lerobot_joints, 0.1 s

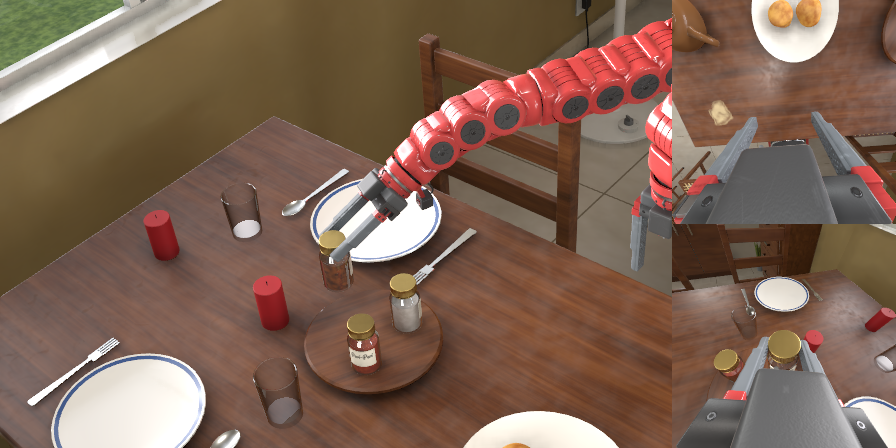R joints 3 25 15 3 17 -12 -12, 844 -519 213, 74 -36 -57, -43 -90 1, 43. L joints 2 35 -13 1 7 -37 26, 687 -17 304, 0 0 -100, 0 -100 0, 80. Torso joints 695. Camera 1638 429 1272, -50 -59 -64, -69 72 -12
{"right_j1.pos": 3.5, "right_j2.pos": 25.2, "right_j3.pos": 14.9, "right_j4.pos": 3.1, "right_j5.pos": 16.8, "right_j6.pos": -11.6, "right_j7.pos": -12.3, "right_grip.pos": 54, "left_j1.pos": 1.7, "left_j2.pos": 35.5, "left_j3.pos": -12.9, "left_j4.pos": 1.4, "left_j5.pos": 7.4, "left_j6.pos": -36.7, "left_j7.pos": 25.7, "left_grip.pos": 100, "t1.pos": 695.0}

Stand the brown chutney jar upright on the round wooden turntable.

{"right_j1.pos": 3.6, "right_j2.pos": 25.3, "right_j3.pos": 14.9, "right_j4.pos": 2.9, "right_j5.pos": 17.1, "right_j6.pos": -11.5, "right_j7.pos": -12.6, "right_grip.pos": 38, "left_j1.pos": 1.9, "left_j2.pos": 35.4, "left_j3.pos": -13.0, "left_j4.pos": 1.3, "left_j5.pos": 7.4, "left_j6.pos": -36.6, "left_j7.pos": 25.8, "left_grip.pos": 100, "t1.pos": 670.6}
